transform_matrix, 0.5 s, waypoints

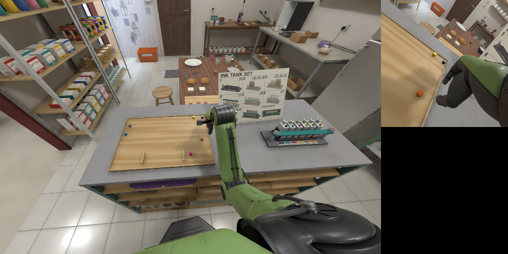R 524 -199 89, 0 -3 -100, 99 -14 0, 18, tips 15 23 124, 15 70 125, 6 44 74, -10 40 66. Base. Camera 127 -17 584, 65 -14 -75, -21 -98 0
matrix: 0.141 0.990 -0.004 0.524 0.990 -0.141 -0.028 -0.199 -0.029 0.000 -1.000 0.089; gripper: 0.018; thumb: 0.015 0.023 0.124; index: 0.015 0.070 0.125; middle: 0.006 0.044 0.074; ring: -0.010 0.040 0.066
base: 0.000 0.000 0.000

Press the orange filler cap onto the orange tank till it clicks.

matrix: 0.054 0.999 0.004 0.519 0.999 -0.054 0.006 -0.166 0.006 0.004 -1.000 0.056
